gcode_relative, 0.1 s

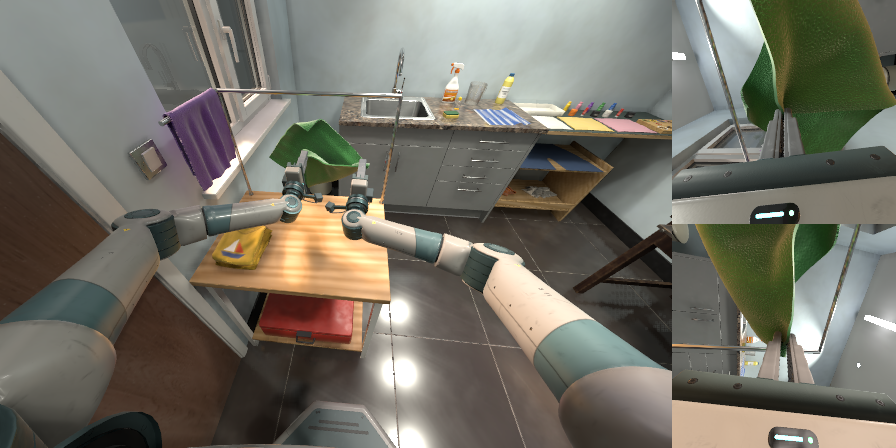R 842 -37 1105, 98 -8 18, -18 1 98, 11. L 897 179 1104, 98 -4 17, 17 0 -98, 3. Base. Head 4 45. Camera 134 7 1517, 70 5 -71, 7 -100 0

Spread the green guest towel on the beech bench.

T1 G91 G1 X0.0 Y0.5 Z0.0 A0.0 B0.0 C0.0 S5.7
T2 G91 G1 X0.0 Y0.5 Z-0.1 A0.0 B0.0 C0.0 S0.0
M100 (base) -6.1 3.3 -0.8
